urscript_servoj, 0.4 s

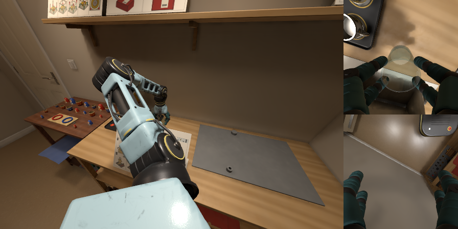R joints 25 128 -16 102 -54 95 90, 330 -477 1208, 0 0 -100, 0 100 0, 112, tips 19 -66 131, 19 66 131, -19 66 131, -19 -66 131. L joints 43 129 -88 90 -57 57 -59, 125 682 969, 0 1 -100, 98 -18 0, 39, tips 19 28 130, 19 -28 130, -19 -27 131, -19 27 130. Torso joints 741. Base. Head 78 36. Camera 69 86 1457, 17 79 -59, 98 -21 0
servoj([0.4277, 2.2284, -0.2733, 1.7853, -0.9399, 1.6535, 1.5793]) # right
rq_move(0) # right
set_thumb([0.019, -0.066, 0.131]) # right
set_index([0.019, 0.066, 0.131]) # right
set_middle([-0.019, 0.066, 0.131]) # right
set_ring([-0.019, -0.066, 0.131]) # right
servoj([0.7450, 2.2582, -1.5306, 1.5730, -0.9892, 0.9924, -1.0314]) # left
rq_move(166) # left
set_thumb([0.019, 0.028, 0.130]) # left
set_index([0.019, -0.028, 0.130]) # left
set_middle([-0.019, -0.027, 0.131]) # left
set_ring([-0.019, 0.027, 0.130]) # left
set_torso([0.741])
set_base([0.000, 0.000, 0.0000])
set_head([1.3622, 0.6254])

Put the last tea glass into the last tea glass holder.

servoj([0.4290, 2.2283, -0.2745, 1.7856, -0.9400, 1.6535, 1.5789]) # right
servoj([0.7550, 2.2726, -1.5349, 1.5524, -0.9776, 1.0145, -1.0640]) # left
rq_move(199) # left
set_thumb([0.018, 0.014, 0.127]) # left
set_index([0.020, -0.005, 0.123]) # left
set_middle([-0.018, -0.006, 0.124]) # left
set_ring([-0.018, 0.007, 0.124]) # left
set_base([0.000, 0.000, 0.0004])
